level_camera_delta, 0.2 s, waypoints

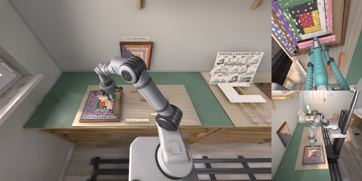R -186 650 436, 0 100 0, -50 0 86, 32. Base. Head 0 50. Camera 1519, 0 77 64, 100 0 0

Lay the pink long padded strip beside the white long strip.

R500510502500500500493
